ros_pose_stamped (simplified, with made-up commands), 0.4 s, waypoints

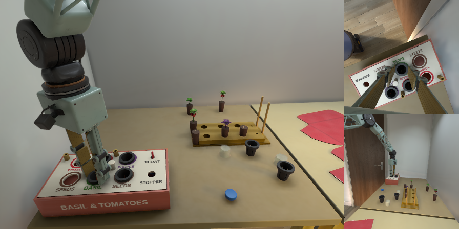R 830 -499 102, 0 0 -100, 87 -50 0, 48. Base. Camera 606 -108 487, 1 -88 -48, -100 1 -4
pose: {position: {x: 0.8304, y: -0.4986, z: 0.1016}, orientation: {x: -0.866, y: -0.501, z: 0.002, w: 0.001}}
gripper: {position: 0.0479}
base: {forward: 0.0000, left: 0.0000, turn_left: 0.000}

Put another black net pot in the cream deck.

pose: {position: {x: 0.8304, y: -0.4987, z: 0.1016}, orientation: {x: -0.866, y: -0.501, z: 0.002, w: 0.000}}
gripper: {position: 0.0628}
base: {forward: 0.0001, left: 0.0000, turn_left: 0.000}
